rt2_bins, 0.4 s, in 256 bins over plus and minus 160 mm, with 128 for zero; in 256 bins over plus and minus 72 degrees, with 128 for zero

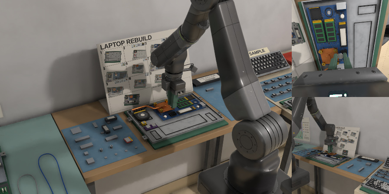R 519 17 62, -1 1 -100, -100 0 1, 18. Base. Camera -507 653 835, 76 -38 -52, -45 -89 -1

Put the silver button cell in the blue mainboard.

0 141 55 127 128 128 128 255 128 128 128
